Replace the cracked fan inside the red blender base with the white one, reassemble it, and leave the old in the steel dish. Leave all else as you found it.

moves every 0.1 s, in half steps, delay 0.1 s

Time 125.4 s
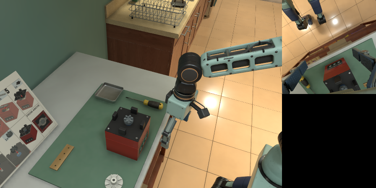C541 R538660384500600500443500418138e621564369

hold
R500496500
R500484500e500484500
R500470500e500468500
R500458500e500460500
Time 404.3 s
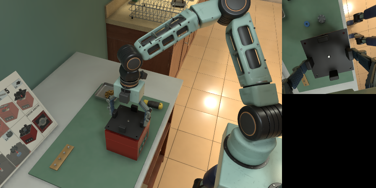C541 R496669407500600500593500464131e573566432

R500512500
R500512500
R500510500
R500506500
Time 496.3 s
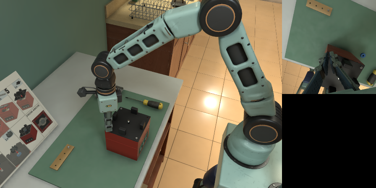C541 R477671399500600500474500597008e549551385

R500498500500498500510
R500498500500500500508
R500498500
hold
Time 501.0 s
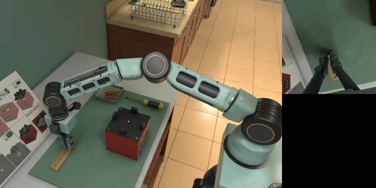C541 R434703398500600500593500464008e517607406

hold
R500472500500488500500
R504440500500474500500
R517404504500456500500
R531384507500438500500
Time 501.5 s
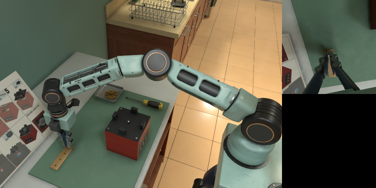C541 R434699398500600500596500471007e518604406

R552382512500430500500e555422541
R571392517499428498500
R590408521499428498500
R606424523499428498500
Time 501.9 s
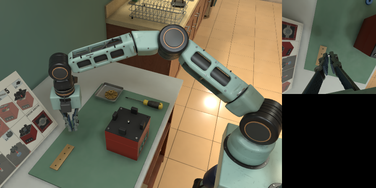C541 R445672401499600501597501523007e530586414

R617440525499428498500
R622456527499428496500e608452552
R627472528499428496500e612466551
R629486529499428496500e614474546
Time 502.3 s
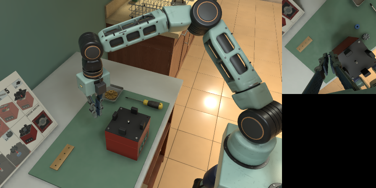C541 R470658406498600501570501571007e554571426

R632496530499428498500e617484542
R629508529499428498500e617498540
R625522529499430496500e611512538
R611532526500436496500e600524536
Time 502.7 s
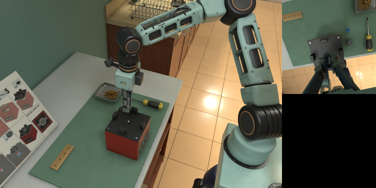C541 R498657412498600500523500597007e581566435

R580534518499460498500e570522524
R547532510499486498500e537514513
R521524505499496498500
R505514502
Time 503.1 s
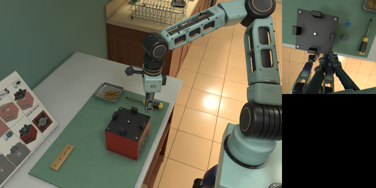C541 R516663415500600500492500600007e597570440

R501506502
hold
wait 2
R499502498
R497506497
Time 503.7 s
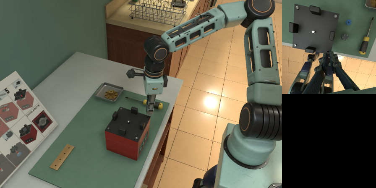C541 R517665416500600500491500600007e597571441

R495510498
R493510498
R493510498
R496510500
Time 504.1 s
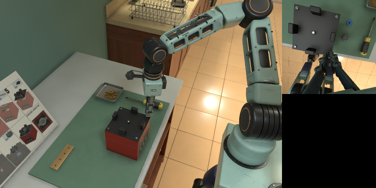C541 R516667415500600500491500600007e596571441

R498508501
R500506500
R500506500
R500506500
